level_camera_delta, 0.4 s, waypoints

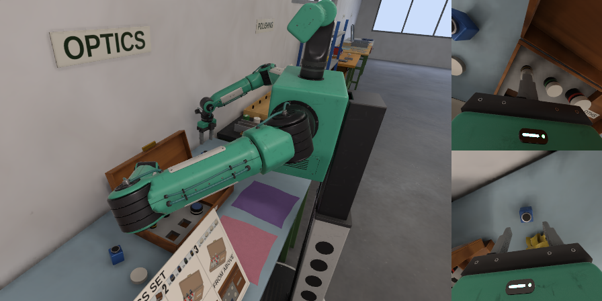R -69 699 1383, -1 100 0, 62 1 78, 68. L -243 751 802, 1 100 0, 15 0 99, 0. Base. Camera 829, 3 48 88, 100 -6 0

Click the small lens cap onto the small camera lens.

R500500500 L499507500501500500501 B500500500
